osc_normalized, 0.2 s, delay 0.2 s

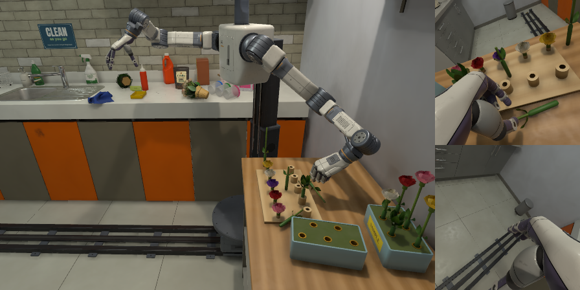R 617 -95 440, 0 0 -100, 100 0 0, 96, tips 15 -12 123, 21 106 124, 4 106 125, -13 107 122, -28 104 102. L 16 610 69, -8 -28 -96, -97 26 0, 11, tips 15 -28 124, 15 -65 125, 6 -44 74, -10 -41 66, -22 -39 59. Camera 708 1282 670, -33 -83 -45, -92 38 -2

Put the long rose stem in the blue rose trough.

[0.000, -0.001, 0.000, 0.000, 0.000, 0.000, -1.00, 0.000, 0.000, 0.000, 0.000, 0.000, 0.000, 0.000, 0.000, 0.000, 0.000, 0.000, 0.000, 0.000, 0.000, 0.000, -0.005, -0.034, -0.040, 0.000, 0.000, 0.000, 0.75, 0.000, 0.000, 0.000, 0.000, 0.000, 0.000, 0.000, 0.000, 0.000, 0.000, 0.000, 0.000, 0.000, 0.000, 0.000]
